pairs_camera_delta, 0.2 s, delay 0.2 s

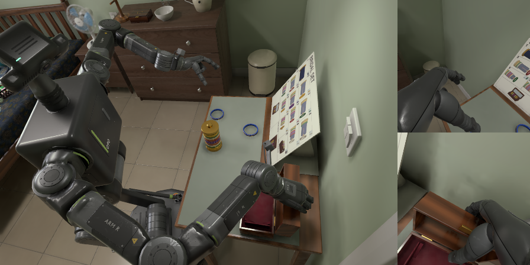R 283 202 798, 12 47 87, 97 13 -20, 83, tips 15 -2 125, 21 95 125, 4 96 125, -12 97 122, -28 97 106. L 53 -264 1141, 73 62 29, -48 77 -42, 95, tips 15 8 124, 24 -101 126, 6 -102 125, -10 -40 66, -21 -39 60. Camera 915, -18 -62 -76

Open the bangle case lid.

R: position x=-1 y=-20 z=-26 rotation rx=+0.1 ry=+0.1 rz=+0.1 grip=+9 thumb thumb_x=+0 thumb_y=-5 thumb_z=+0 index index_x=+0 index_y=+5 index_z=+0 middle middle_x=+0 middle_y=+4 middle_z=+0 ring ring_x=+0 ring_y=+4 ring_z=+0 little little_x=+0 little_y=+3 little_z=-2 | L: position x=+0 y=+0 z=+0 grip=-1 thumb thumb_x=+0 thumb_y=+0 thumb_z=+0 index index_x=+0 index_y=+0 index_z=+0 middle middle_x=+0 middle_y=+0 middle_z=+0 ring ring_x=+0 ring_y=+0 ring_z=+0 little little_x=+0 little_y=+0 little_z=+0
